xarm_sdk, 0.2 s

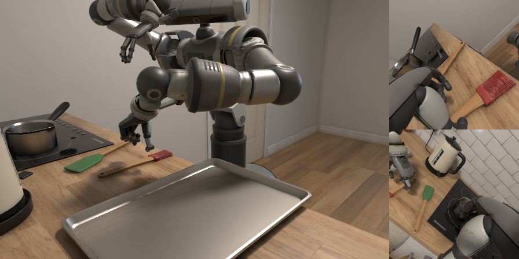R 468 6 254, 0 0 -100, 100 0 0, 81, tips 13 -10 103, 18 89 104, 3 90 105, -11 90 102, -24 88 86. L 624 207 44, 0 0 -100, 3 100 0, 32, tips 13 -8 93, 13 -70 93, 5 -37 63, -8 -33 56, -18 -32 51. Camera 1010 820 307, -66 -70 -29, -72 69 -3
right.set_servo_cartesian([467.8, 5.5, 254.1, -179.9, 0.0, 90.0])
right.set_gripper_position(850)
right.move_thumb(12.5, -10.4, 103.3)
right.move_index(17.8, 89.0, 104.3)
right.move_middle(3.3, 89.6, 105.3)
right.move_ring(-10.6, 89.9, 102.2)
right.move_little(-23.7, 87.8, 85.8)
left.set_servo_cartesian([623.5, 206.7, 43.7, -179.9, 0.0, 178.2])
left.set_gripper_position(342)
left.move_thumb(13.1, -8.1, 93.1)
left.move_index(13.0, -69.7, 92.8)
left.move_middle(5.1, -36.6, 62.6)
left.move_ring(-8.5, -33.4, 55.9)
left.move_little(-17.8, -32.5, 50.6)

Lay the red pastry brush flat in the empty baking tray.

right.set_servo_cartesian([467.7, 5.5, 254.0, -179.9, 0.0, 90.0])
left.set_servo_cartesian([623.6, 206.7, 38.6, -179.9, 0.0, 178.2])
left.set_gripper_position(281)
left.move_thumb(13.1, -14.6, 91.8)
left.move_index(13.5, -63.8, 91.6)
left.move_middle(5.1, -36.6, 61.5)
left.move_ring(-8.5, -33.4, 54.8)
left.move_little(-17.8, -32.5, 49.1)
